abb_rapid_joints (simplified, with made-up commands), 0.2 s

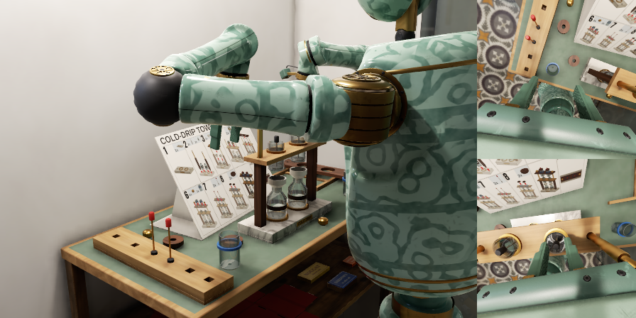R joints 101 55 -82 128 126 -116 110, 423 -218 271, 17 0 -98, 0 -100 0, 28. L joints 103 39 -77 123 136 -125 129, 419 136 306, 17 0 -99, 1 -100 0, 65. Torso joints 303. Base. Camera -215 984 564, 55 -79 -27, -82 -57 -2
T_ROB_R: MoveAbsJ [101.5,55.3,-81.9,127.6,126.5,-115.6,110.5], v10, fine, tool0;
T_ROB_R: g_MoveTo 28.4;
T_ROB_L: MoveAbsJ [102.9,38.7,-76.6,122.8,135.9,-125.4,128.6], v10, fine, tool0;
T_ROB_L: g_MoveTo 64.6;
Set_torso [302.6];
Set_base [0.0,0.0,0.0];

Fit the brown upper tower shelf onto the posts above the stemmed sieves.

T_ROB_R: MoveAbsJ [106.2,55.0,-81.7,127.8,130.6,-117.4,112.3], v150, fine, tool0;
T_ROB_L: MoveAbsJ [102.9,38.8,-76.5,122.8,135.9,-125.3,128.6], v10, fine, tool0;
Set_base [-0.1,-0.2,0.0];
